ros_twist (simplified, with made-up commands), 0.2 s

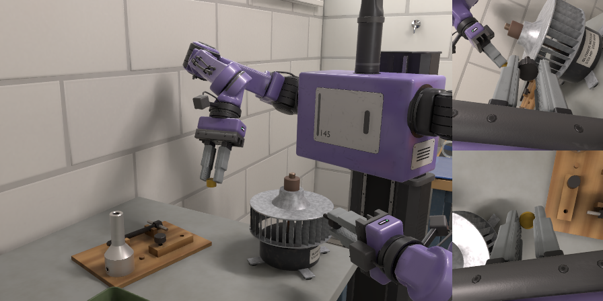R 532 -39 175, 43 21 -88, 45 -89 0, 19. L 459 227 139, -25 -97 0, -21 5 -98, 23. Camera 1036 624 440, -61 -75 -24, -77 63 0

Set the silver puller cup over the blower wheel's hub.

right_twist: {linear: {x: -0.214, y: 0.140, z: 0.095}, angular: {x: 0.00, y: 0.03, z: 0.36}}
right_gripper: {position: 0.000}
left_twist: {linear: {x: 0.000, y: 0.000, z: 0.000}, angular: {x: 0.00, y: 0.00, z: 0.00}}
left_gripper: {position: 0.000}
